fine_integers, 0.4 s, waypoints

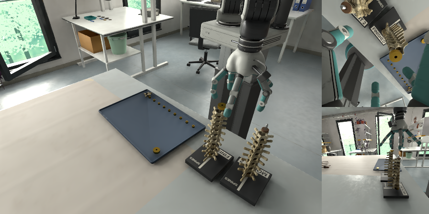R 490 413 280, 0 1 -100, 11 -99 -1, 118, tips 0 -70 147, 112 -37 129, 39 53 147, -38 52 147, -113 -37 129. Base. Camera 974 721 626, -45 -68 -59, -83 56 -2
49003,41329,27953,-31303,-1729,-32,11818,0,-7037,14707,11246,-3663,12907,3898,5340,14700,-3803,5244,14674,-11322,-3684,12880,0,0,0

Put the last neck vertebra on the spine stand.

49153,31520,24934,-31311,-2609,-58,8851,0,-5805,14708,11184,-3613,12987,2833,3897,14700,-2704,3722,14675,-11319,-3661,12885,1,0,-2
